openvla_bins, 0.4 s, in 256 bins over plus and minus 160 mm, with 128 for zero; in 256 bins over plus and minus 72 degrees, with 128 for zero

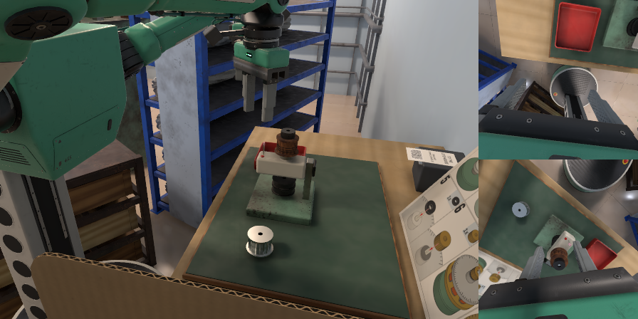R 36 -96 674, -2 88 48, -53 -41 74, 52. L 19 -239 926, -2 88 47, -29 44 -85, 110. Camera 476, 1 -88 -47

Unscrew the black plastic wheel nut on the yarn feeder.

166 126 147 127 189 161 120 128 128 128 128 128 128 255
